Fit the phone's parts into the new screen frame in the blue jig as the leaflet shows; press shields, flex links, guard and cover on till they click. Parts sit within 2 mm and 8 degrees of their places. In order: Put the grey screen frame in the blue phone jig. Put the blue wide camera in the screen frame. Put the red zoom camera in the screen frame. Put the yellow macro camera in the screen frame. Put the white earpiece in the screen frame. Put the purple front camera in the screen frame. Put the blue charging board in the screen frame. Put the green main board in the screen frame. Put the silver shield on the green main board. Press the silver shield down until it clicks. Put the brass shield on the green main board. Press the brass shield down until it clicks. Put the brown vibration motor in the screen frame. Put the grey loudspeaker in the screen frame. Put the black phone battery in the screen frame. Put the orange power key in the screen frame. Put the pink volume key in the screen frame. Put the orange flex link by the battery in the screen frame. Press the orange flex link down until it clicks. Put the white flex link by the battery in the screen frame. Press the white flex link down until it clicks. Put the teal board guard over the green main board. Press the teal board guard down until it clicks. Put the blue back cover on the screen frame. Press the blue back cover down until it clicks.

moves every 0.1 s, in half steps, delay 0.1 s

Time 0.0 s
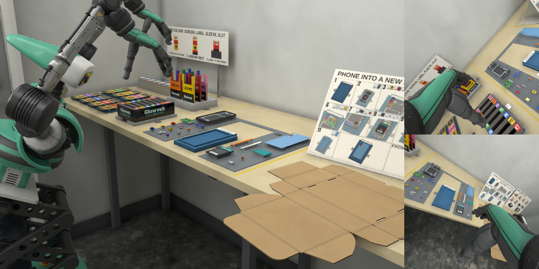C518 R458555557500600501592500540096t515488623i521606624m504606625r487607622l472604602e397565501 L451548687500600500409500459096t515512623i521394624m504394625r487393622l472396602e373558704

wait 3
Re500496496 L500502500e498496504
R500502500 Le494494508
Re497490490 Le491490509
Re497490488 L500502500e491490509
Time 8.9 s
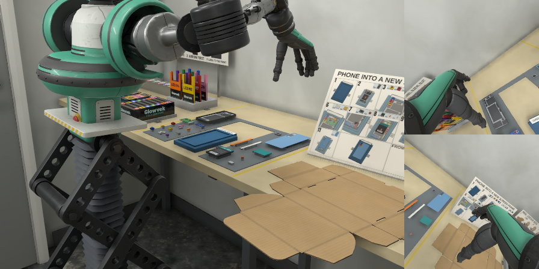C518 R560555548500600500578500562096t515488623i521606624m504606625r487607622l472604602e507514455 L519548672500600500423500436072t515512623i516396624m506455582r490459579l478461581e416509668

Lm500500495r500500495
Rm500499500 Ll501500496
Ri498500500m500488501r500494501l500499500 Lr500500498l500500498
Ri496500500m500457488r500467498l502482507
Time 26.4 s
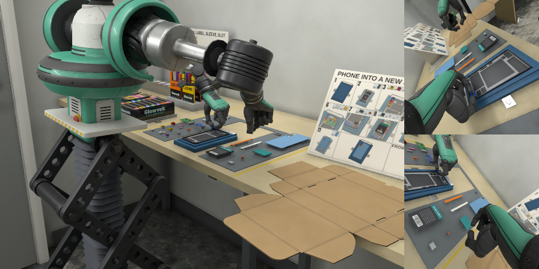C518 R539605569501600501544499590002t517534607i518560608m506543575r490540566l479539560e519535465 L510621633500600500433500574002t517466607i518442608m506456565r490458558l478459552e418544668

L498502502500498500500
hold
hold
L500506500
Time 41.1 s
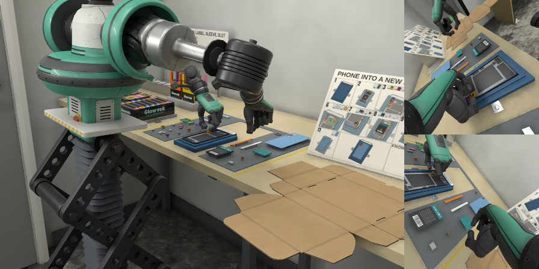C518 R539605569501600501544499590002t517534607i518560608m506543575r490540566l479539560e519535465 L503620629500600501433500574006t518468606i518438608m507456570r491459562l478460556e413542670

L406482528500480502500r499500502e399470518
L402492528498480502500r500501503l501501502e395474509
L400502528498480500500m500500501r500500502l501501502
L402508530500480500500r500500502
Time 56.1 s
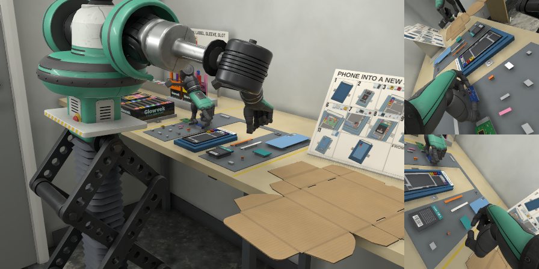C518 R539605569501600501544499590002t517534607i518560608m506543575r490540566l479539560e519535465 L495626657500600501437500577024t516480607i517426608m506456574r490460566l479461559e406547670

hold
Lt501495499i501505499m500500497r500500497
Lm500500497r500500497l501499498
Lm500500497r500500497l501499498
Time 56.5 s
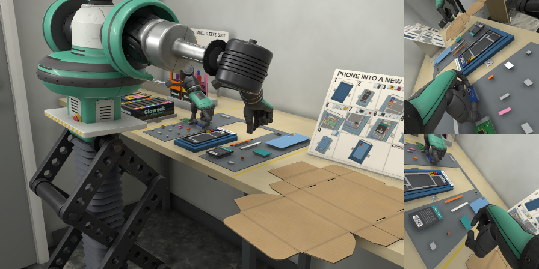C518 R539605569501600501544499590002t517534607i518560608m506543575r490540566l479539560e519535465 L495626657500600501437500577024t516480607i517427608m506456571r490460563l479461557e406547670

Lt500496499m500500497r500500497l500499498
L500498498
L499484492m500500497r500499498l500500498
L495472480
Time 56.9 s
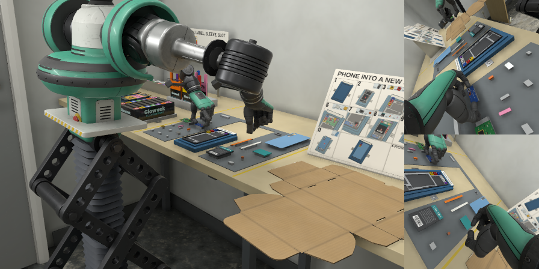C518 R539605569501600501544499590002t517534607i518560608m506543575r490540566l479539560e519535465 L495626656500600500437500577024t517480607i517427608m506456567r491460560l479459554e406547670

L489468451502500502500e487472509
L483476421m500499499r499499499l500499499
L480484401502500502500
L478490396502498502500
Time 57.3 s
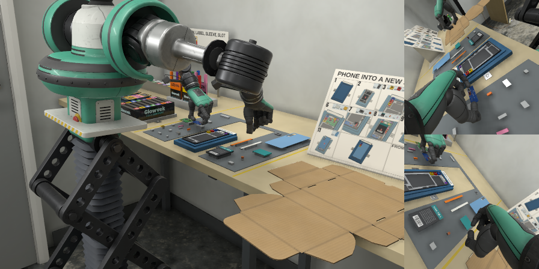C518 R539605569501600501544499590002t517534607i518560608m506543575r490540566l479539560e519535465 L493620645499600502437498577024t517480607i517427608m506456565r490459558l479459552e404543672

L478496396502498502500
L478498396502498502500
L478504398e524494498
L480506403502500502500
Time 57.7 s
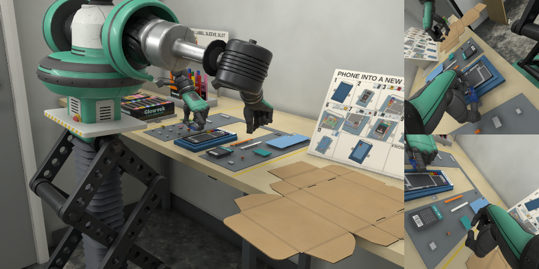C518 R539605569501600501544499590002t517534607i518560608m506543575r490540566l479539560e519535465 L489620622498600504435496576024t517480607i517427608m506455565r490459558l478459552e405541672

L485508421
L490508443
L494506472500498500500
hold
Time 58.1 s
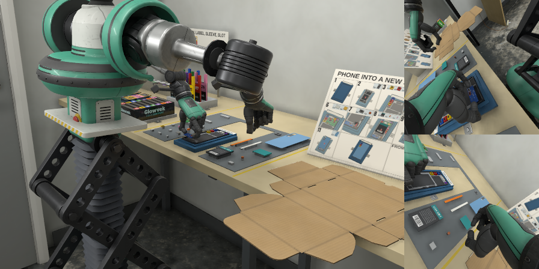C518 R539605569501600501544499590002t517534607i518560608m506543575r490540566l479539560e519535465 L487621609497600505436495576024t517480607i517427608m506455565r490459558l478459552e409541671

hold
hold
L500506502
L500512502500498500500t500497499i500504499r500499500
L500512500t500499500i500501500
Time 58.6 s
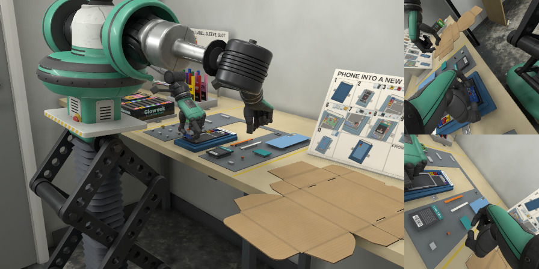C518 R539605569501600501544499590002t517534607i518560608m506543575r490540566l479539560e519535465 L486622609497600505435495576024t517480607i517427608m506455565r490459558l478459552e410542671

L500506500500498500500t500501500i500499500r500501500
Lt500502500i500498500r500501500
Lt498503500i500497500
Lt499503501i500497500
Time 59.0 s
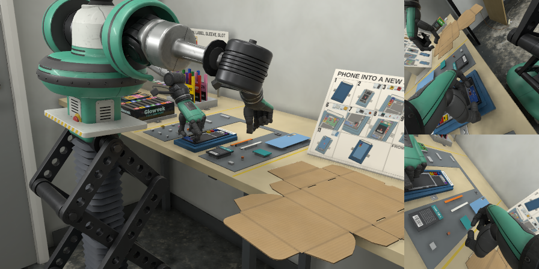C518 R539605569501600501544499590002t517534607i518560608m506543575r490540566l479539560e519535465 L486624609497600505434495575025t517481607i517426608m506455565r490459558l478459552e410543671

Lt499503501
L500498502500498500500t501503501
L499486508500494500500t501503500
L499472516500490500500t501497499i500503499m500501510r500501508l501502507
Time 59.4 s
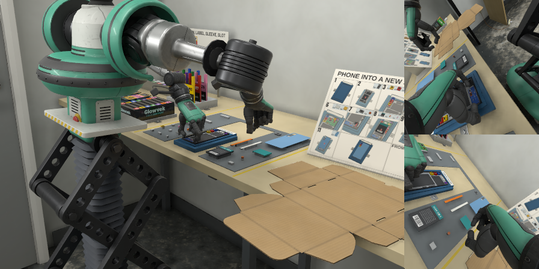C518 R539605569501600501544499590002t517534607i518560608m506543575r490540566l479539560e519535465 L486623609497600505434495575030t516484607i517423608m506455565r490459558l478459552e410543671

L498468530500480500500i500504499
L497474542500470500500t500496499i500503500
L497482552500462498500i500502500m500500502
L496488556500462498500t500497499i501504499m500500497r500499498l500500499
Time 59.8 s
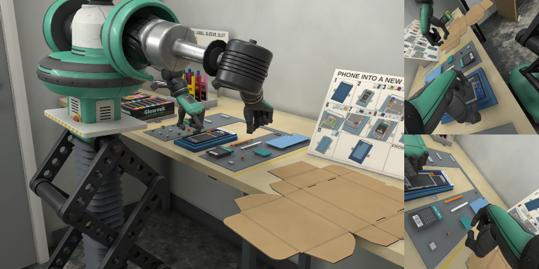C518 R539605569501600501544499590002t517534607i518560608m506543575r490540566l479539560e519535465 L486618615496600504424494565025t517481606i517426607m506457574r490460565l479461559e404540672

L496492558500462498500t500501500i500501500m499500500r500500501l500500501
L496494556500462498500t500498500i500502500m500500499r500500499l500500499e462492502
L496496556500462498500t500500501i499498501m500500502r500500501l500500501
L498496556500464500500r500500501
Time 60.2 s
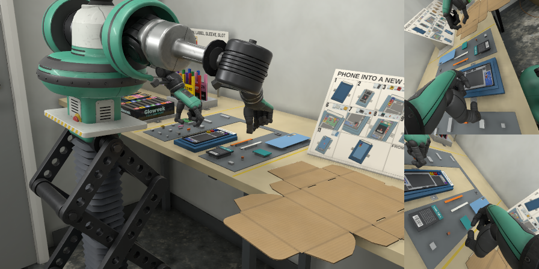C518 R539605569501600501544499590002t517534607i518560608m506543575r490540566l479539560e519535465 L485616626497600503410496542023t517480606i517429607m506457573r490460565l479461559e395539673

L496500558500464500500i500498500m500500501
L496500558500462498500
L496502558500462498500
L496500556500462498500
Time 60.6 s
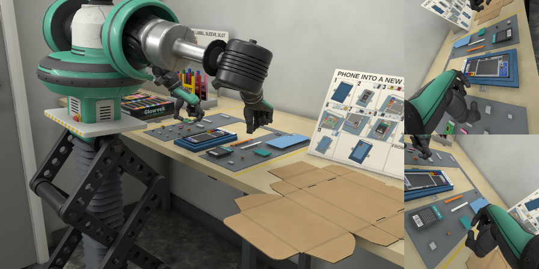C518 R539605569501600501544499590002t517534607i518560608m506543575r490540566l479539560e519535465 L484616638497600502402497517023t516479607i517427608m506457574r490460566l479461560e388539672

L496502556500462500500
L496504556500462500500
L496504558502462498500
L496504558502464498500
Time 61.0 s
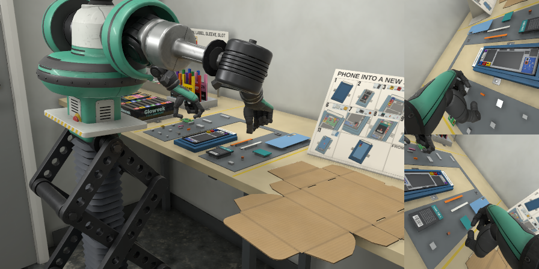C518 R539605569501600501544499590002t517534607i518560608m506543575r490540566l479539560e519535465 L484616649497600501400497490023t516479607i517427607m506457574r490460566l479461560e384540672

L496506556500464498500
L496508556500462500500
L497512554500462500500e504502500
L499514554502464498500e506502500
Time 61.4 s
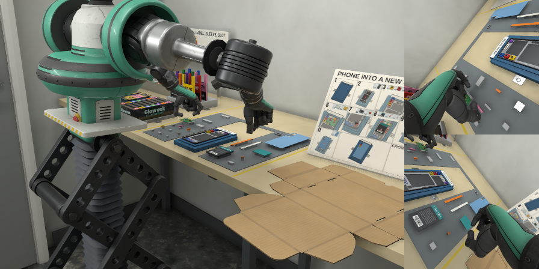C518 R539605569501600501544499590002t517534607i518560608m506543575r490540566l479539560e519535465 L483618661498600500406498465023t516479607i517427607m506457574r490460566l479461560e382541671

L499516548502466498500
L497516540500470500500
L499512522500482500500
L499504508
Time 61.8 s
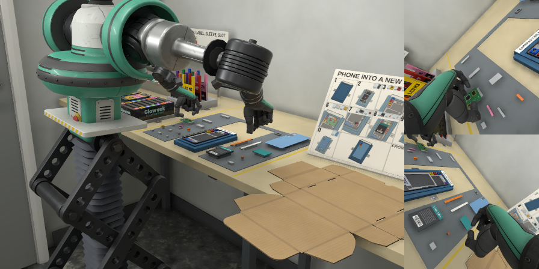C518 R539605569501600501544499590002t517534607i518560608m506543575r490540566l479539560e519535465 L482621671499600500418499443023t516479607i517427607m506457574r490460566l479461560e384542671

hold
hold
L496512508500496500500
L493522514500492498500
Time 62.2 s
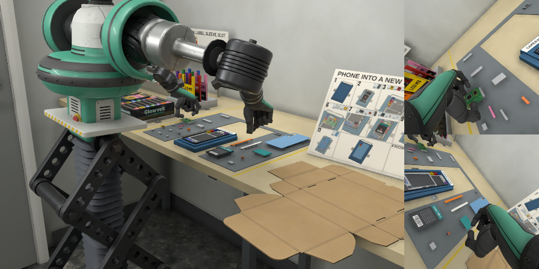C518 R539605569501600501544499590002t517534607i518560608m506543575r490540566l479539560e519535465 L482622672499600501419499441023t516479607i517427607m506457574r490460566l479461560e384542671

L493524512500492498500
L496516504
hold
L500502500
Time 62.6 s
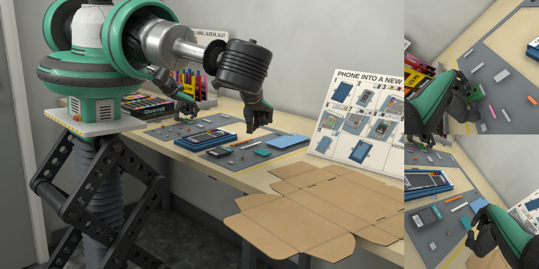C518 R539605569501600501544499590002t517534607i518560608m506543575r490540566l479539560e519535465 L481626674500600501422500437023t516479607i517427607m506457574r490460566l479461560e384544671

hold
Lt500495499i500505500
hold
Lt501495500i501505500
Lt500501500i500501500
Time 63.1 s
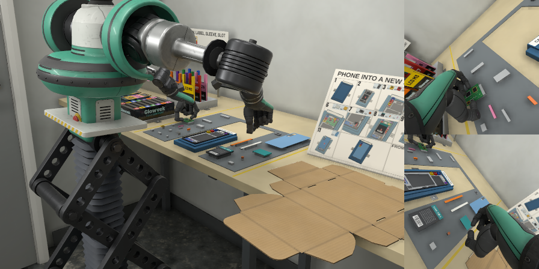C518 R539605569501600501544499590002t517534607i518560608m506543575r490540566l479539560e519535465 L481626674500600501422500438019t516477606i517430608m506457574r490460566l479461560e384544671

Lt500499499i500503498m500500498r500500498l500500499
Lt500498498i501504498m500500497r500500497l500500497
Lt500496499m500500497l501500497
Li501504499m500500497r500500497
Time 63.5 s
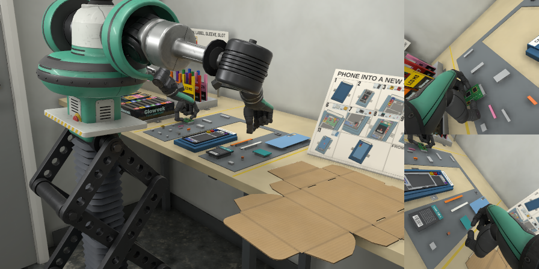C518 R539605569501600501544499590002t517534607i518560608m506543575r490540566l479539560e519535465 L481626674500600501422500438019t517477606i517430607m506457572r490460564l478461558e384544671

Lm500500497r500500497l501499498
Lm500500497l500500498
Lm500500497r500500497l500500498
L502492496m500500497l500500498
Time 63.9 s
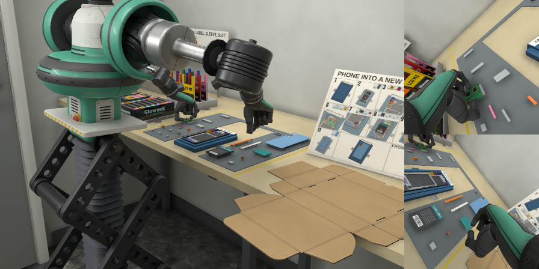C518 R539605569501600501544499590002t517534607i518560608m506543575r490540566l479539560e519535465 L481626674500600501422500438019t517477607i517430608m506456569r490460561l479460555e384544671

L505480490
L516472469502498498500m500499498r500499498l500499498
L534474442
L547480419502500498500e554512503
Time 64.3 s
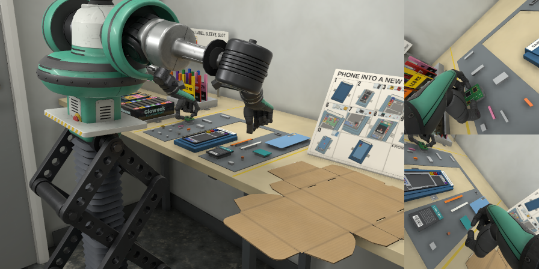C518 R539605569501600501544499590002t517534607i518560608m506543575r490540566l479539560e519535465 L482623672500600501422501437019t517477607i517430608m506456566r490460559l479460553e385544671

L552486411504500496500m500500499r500499499
L552492409
L550498409502498496500
L550498411502498496500e579530483
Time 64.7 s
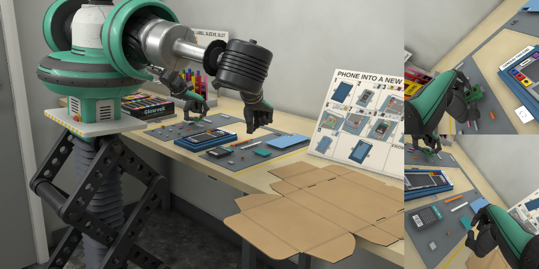C518 R539605569501600501544499590002t517534607i518560608m506543575r490540566l479539560e519535465 L494620652502600503423504437019t517477607i517430608m506456564r490458557l478459552e401550670

L552502409502500496500e584528477
L552502411504500496500e584528469
L550506411e580532463
L543506423502498496500e571528462
